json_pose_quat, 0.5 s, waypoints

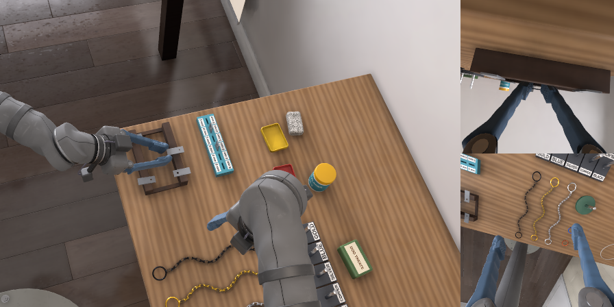R 497 -272 236, 0 0 -100, 0 -100 0, 124. L 593 27 30, 74 -42 -53, 48 87 -1, 15. Camera 177 -327 1211, 41 19 -89, 69 -71 16
{"right": {"position": [0.497, -0.272, 0.236], "rotation": [0.000, -1.000, 0.000, 0.000], "gripper": 0.124}, "left": {"position": [0.593, 0.027, 0.030], "rotation": [0.467, 0.215, 0.848, -0.127], "gripper": 0.015}}

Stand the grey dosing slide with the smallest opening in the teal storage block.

{"left": {"position": [0.616, 0.010, 0.081], "rotation": [0.337, -0.160, 0.888, -0.268], "gripper": 0.010}}
